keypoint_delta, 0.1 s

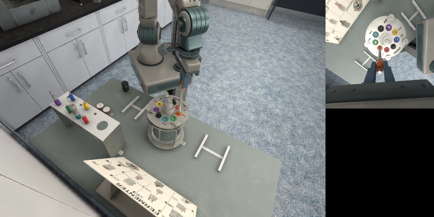R 92 425 480, 0 100 0, -27 0 96, 17. Base. Camera 840, 2 77 64, 100 -3 0

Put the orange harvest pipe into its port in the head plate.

R501527500494500516503500484 B500500500
